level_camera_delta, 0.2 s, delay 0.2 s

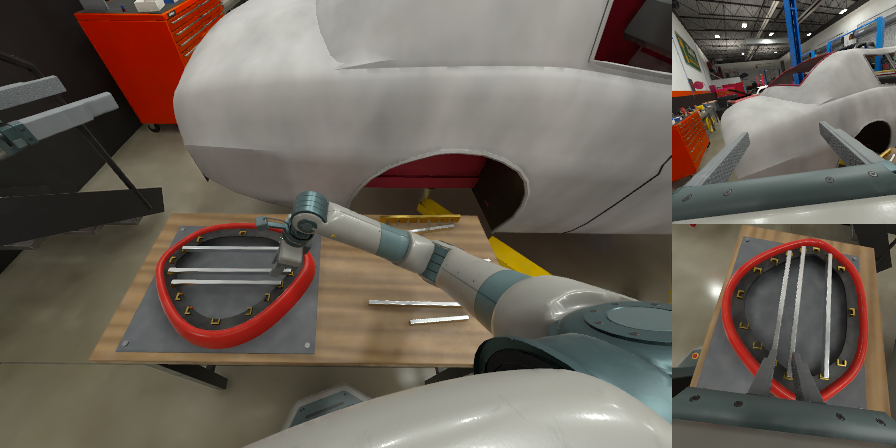R -167 622 353, -44 90 1, 1 -1 100, 28. L -430 188 435, 43 7 90, 90 1 -43, 128. Base. Camera 732, 0 77 63, 100 0 0

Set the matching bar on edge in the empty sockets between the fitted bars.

R617501483499500500500 L500500500500500500500 B500500500
